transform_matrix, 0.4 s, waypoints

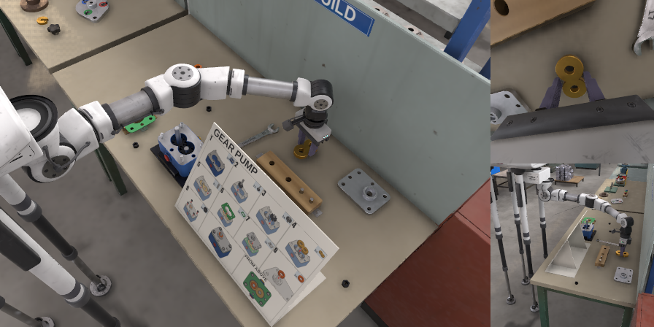R 886 -218 35, 0 -1 -100, 9 100 -1, 43. Base. Camera 247 -644 998, 38 42 -82, 77 -63 3
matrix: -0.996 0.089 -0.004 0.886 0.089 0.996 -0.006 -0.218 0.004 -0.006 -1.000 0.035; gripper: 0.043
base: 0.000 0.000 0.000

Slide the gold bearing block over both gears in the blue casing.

matrix: -0.963 -0.269 -0.008 0.837 -0.269 0.963 -0.008 -0.163 0.010 -0.005 -1.000 0.117; gripper: 0.034
